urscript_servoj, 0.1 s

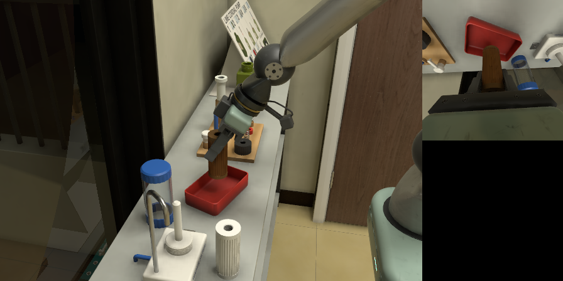R joints 11 2 15 132 0 15 0, 490 31 116, 52 4 -85, -7 100 1, 41. Torso joints 360. Camera 317 754 559, 21 -84 -49, -97 -23 -1
servoj([0.1966, 0.0302, 0.2648, 2.3077, -0.0021, 0.2558, 0.0012])
rq_move(159)
set_torso([0.360])

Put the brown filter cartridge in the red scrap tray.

servoj([0.1970, 0.0370, 0.2629, 2.3113, -0.0083, 0.2452, 0.0034])
rq_move(182)
